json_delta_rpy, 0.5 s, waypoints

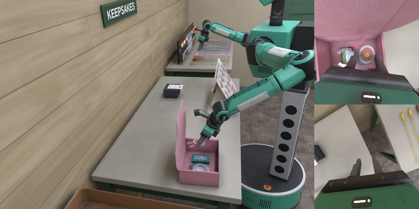R 698 -288 272, 28 2 -96, 8 -100 1, 34. L 163 724 126, 45 8 -89, 17 -99 0, 51. Base. Camera -300 1610 861, 56 -69 -46, -80 -59 -8

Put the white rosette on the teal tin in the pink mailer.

{"right": {"position": {"x": -0.2, "y": 0.2, "z": 0.1}}, "left": {"position": {"x": 0.1, "y": -0.4, "z": -44.0}, "rotation": {"roll": 0.0, "pitch": -0.1, "yaw": 0.1}, "grip": 0.45}, "base": {"forward": 0.1, "left": -0.1, "turn_left": 0.0}}
